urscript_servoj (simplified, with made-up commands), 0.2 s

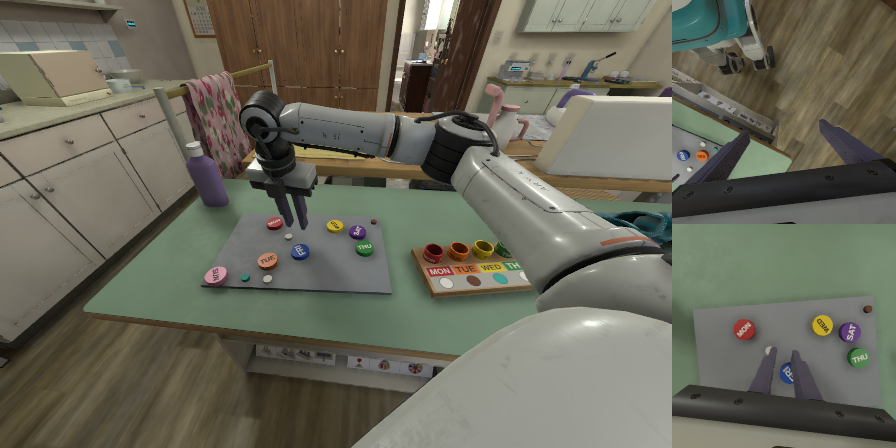R joints 94 29 -85 82 -99 99 99, 557 -185 1008, 13 -15 -98, -74 -68 1, 27. L joints 131 55 -97 104 120 -110 53, 380 270 1183, 0 0 -100, 0 100 0, 128. Torso joints 381. Head -32 40. Camera 142 -44 1360, 65 -40 -64, -52 -85 0
right: servoj([1.6344, 0.5028, -1.4893, 1.4283, -1.7261, 1.7313, 1.7291])
right: rq_move(201)
left: servoj([2.2847, 0.9543, -1.6900, 1.8158, 2.0984, -1.9140, 0.9296])
left: rq_move(0)
set_torso([0.381])
set_head([-0.5499, 0.6986])

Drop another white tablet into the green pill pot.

right: servoj([1.5883, 0.4293, -1.4725, 1.3351, -1.7741, 1.7024, 1.6931])
left: servoj([2.2585, 0.9582, -1.6634, 1.8200, 2.0880, -1.9199, 0.9367])
set_torso([0.384])
set_head([-0.5472, 0.7006])
